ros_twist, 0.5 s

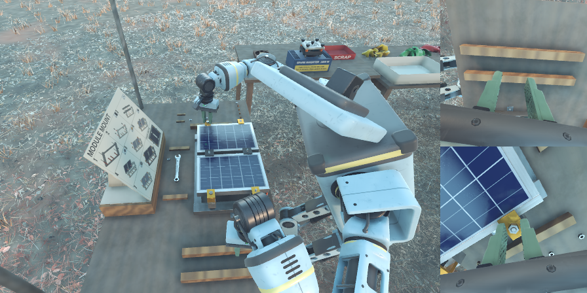R 568 -334 928, -1 0 -100, 98 -20 -1, 21. L 365 331 988, 1 0 -100, 100 1 1, 34. Base. Camera 405 607 1643, 8 -72 -69, -99 -10 0

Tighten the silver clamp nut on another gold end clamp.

right_twist: {linear: {x: 0.000, y: 0.001, z: 0.000}, angular: {x: 0.01, y: 0.00, z: 2.04}}
right_gripper: {position: 0.021}
left_twist: {linear: {x: 0.000, y: 0.000, z: 0.000}, angular: {x: 0.00, y: 0.00, z: 0.00}}
left_gripper: {position: 0.034}
cmd_vel: {linear: {x: 0.000, y: 0.000}, angular: {z: 0.000}}
